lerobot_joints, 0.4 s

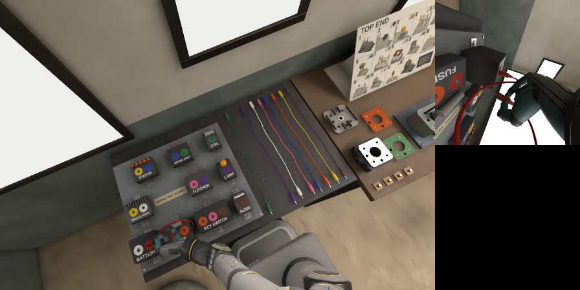R joints -60 21 -14 138 -3 -53 -58, 395 327 130, 87 15 -47, -8 98 17, 2, tips 14 27 90, 15 47 92, 6 37 54. Torso joints 583. Base. Camera 282 130 901, 35 -11 -93, -45 -89 -6
{"j1.pos": -60.3, "j2.pos": 20.7, "j3.pos": -14.5, "j4.pos": 138.2, "j5.pos": -2.8, "j6.pos": -52.6, "j7.pos": -57.9, "grip.pos": 3, "thumb_x.pos": 14.4, "thumb_y.pos": 27.4, "thumb_z.pos": 90.4, "index_x.pos": 15.4, "index_y.pos": 47.1, "index_z.pos": 91.7, "middle_x.pos": 5.5, "middle_y.pos": 37.1, "middle_z.pos": 53.9, "t1.pos": 583.1, "forward.pos": 0.0, "left.pos": 0.0, "turn_left.pos": 0.0}

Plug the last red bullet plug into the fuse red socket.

{"j1.pos": -61.5, "j2.pos": 23.0, "j3.pos": -14.5, "j4.pos": 138.7, "j5.pos": -0.4, "j6.pos": -55.5, "j7.pos": -61.2, "grip.pos": 0, "thumb_x.pos": 14.4, "thumb_y.pos": 32.3, "thumb_z.pos": 88.2, "index_x.pos": 15.9, "index_y.pos": 42.9, "index_z.pos": 89.5, "middle_x.pos": 5.5, "middle_y.pos": 37.1, "middle_z.pos": 54.0, "t1.pos": 583.1, "forward.pos": 0.0, "left.pos": -0.1, "turn_left.pos": 0.0}
